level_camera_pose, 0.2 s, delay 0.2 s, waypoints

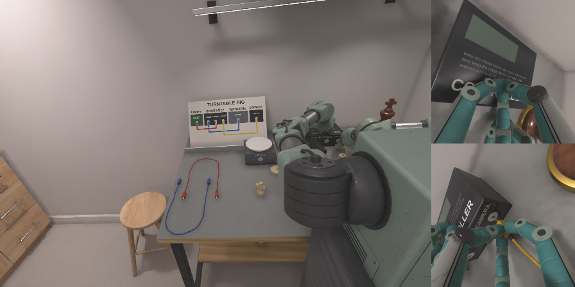R 557 585 875, 7 68 73, -5 73 -68, 4, tips 0 -6 143, 11 4 145, -11 5 145. L 503 544 948, 43 71 55, 44 -70 56, 0, tips 0 6 147, 5 -3 147, -5 -3 147. Base. Camera 629, -5 51 86, 99 10 0
R639646469507568573495573432004t500500500i500500500m500500500 L626636487543571555544430556000t500500500i500500500m500500500 B500500500

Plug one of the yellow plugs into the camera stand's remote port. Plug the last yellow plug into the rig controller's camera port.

R639646472507568573495573432017i467493476m533493477 L626637487543572555544430557033t500476484i471517475m529517475
